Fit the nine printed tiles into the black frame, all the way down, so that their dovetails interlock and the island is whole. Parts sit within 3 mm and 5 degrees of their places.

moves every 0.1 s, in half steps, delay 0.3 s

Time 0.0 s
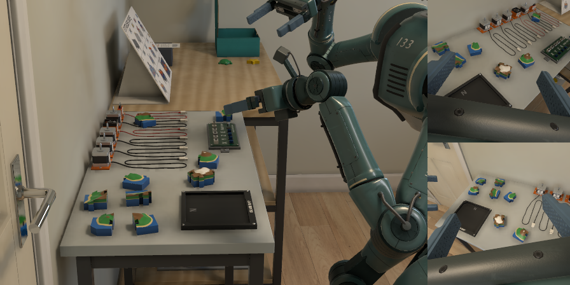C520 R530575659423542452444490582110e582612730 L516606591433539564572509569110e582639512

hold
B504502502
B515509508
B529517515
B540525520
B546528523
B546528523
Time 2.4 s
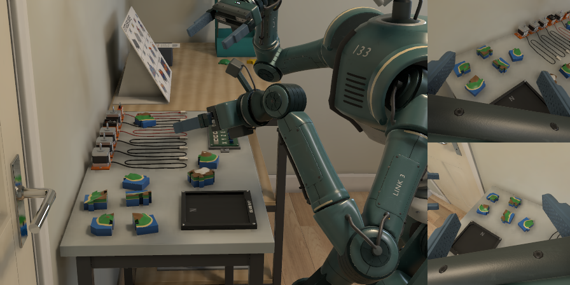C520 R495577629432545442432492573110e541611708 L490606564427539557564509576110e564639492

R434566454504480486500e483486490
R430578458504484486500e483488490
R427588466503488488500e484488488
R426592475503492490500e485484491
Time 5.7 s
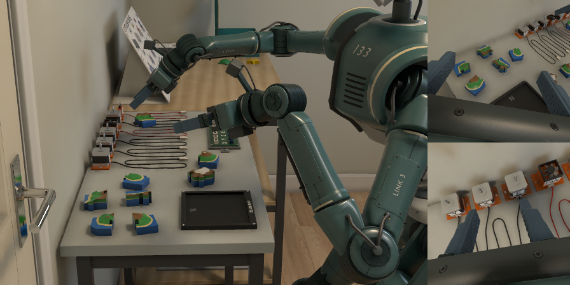C520 R446633689430570510514500599055e550597719 L490606564427539557564509576110e564639491

R499532623499556497500
R499538616499552497500
R500546605499548497500
R501550577499536497500
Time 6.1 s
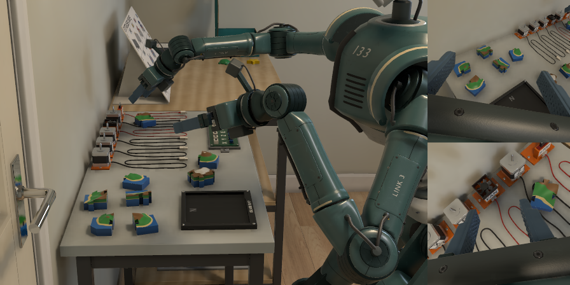C520 R445637717442573537554501584055e549598718 L490606564427539557564509576110e563639491

R502552552499526497500
R501540526500512500500
R498526511500504500500
R499512502
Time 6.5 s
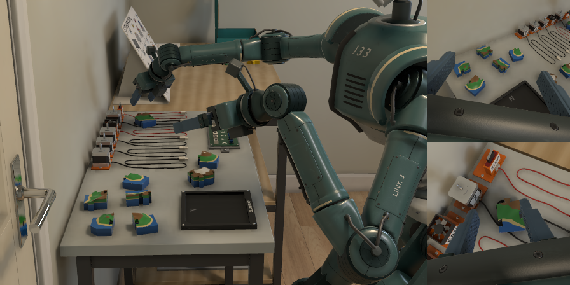C520 R445646735456574551576500565055e544601714 L490606564427539557564509576110e563639491

R499504497500500500500
hold
hold
R503506499500502500500
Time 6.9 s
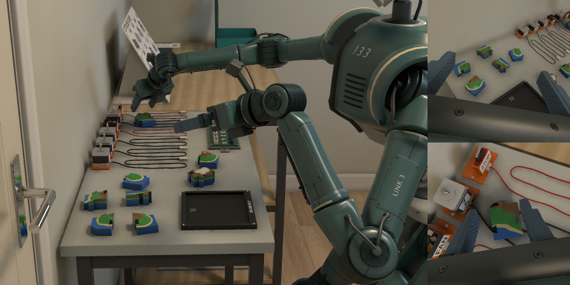C520 R445652739460575553580500560055e542604712 L490606564427539557564509576110e563639492

R505512499500504500500
R505526499
R504534500500502500500
R503536499
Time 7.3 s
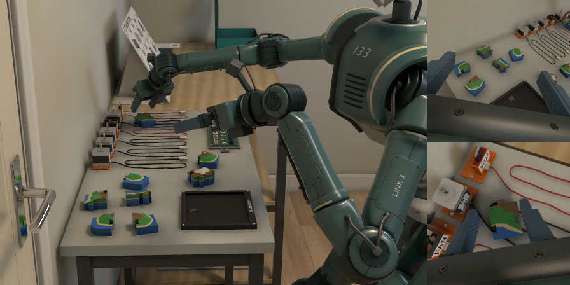C520 R446653739460574554580500559055e542604712 L490606564427539557564509576110e563639492

R501530498
R501520498
R500512500
hold
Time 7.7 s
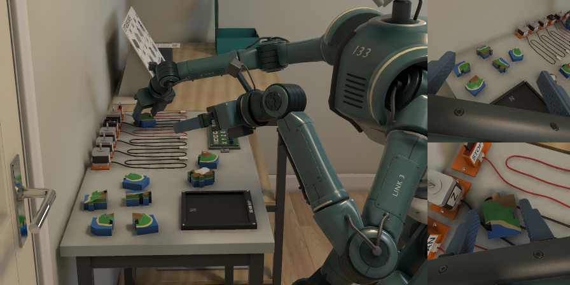C520 R446660738461574554581500558055e542606711 L490606564427539557564509576110e563639492

hold
hold
R500500500500500500481
hold
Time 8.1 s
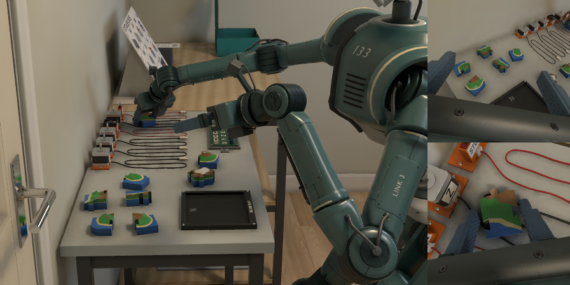C520 R446662738461574554581500558055e542607710 L490606564427539557564509576110e563639491

hold
R500500500
hold
hold
hold
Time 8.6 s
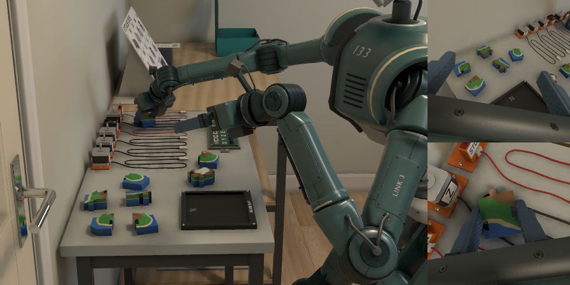C520 R446662738461574554581500558045e542607710 L490606564427539557564509576110e563639491

hold
R500492500
R502482497500498500500
R507470476500488500500
R514462453500474500500
R523464423500458500500
R532472400498448499500e556470543
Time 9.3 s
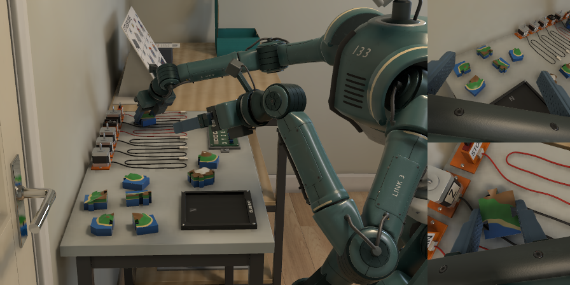C520 R447660738460574554580500559044e542607711 L490606564427539557564509576110e563639491

R536480384498440499500
R539482379498436499500
R541488376498434499500
R542490371498434499500
